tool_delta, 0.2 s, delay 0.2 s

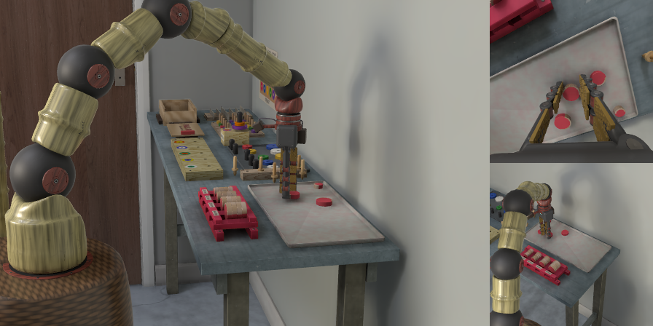R 116 568 1810, 0 100 0, 17 0 99, 34. Base. Camera 600, 0 27 96, 100 -1 0

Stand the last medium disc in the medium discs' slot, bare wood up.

R518480466504476449491
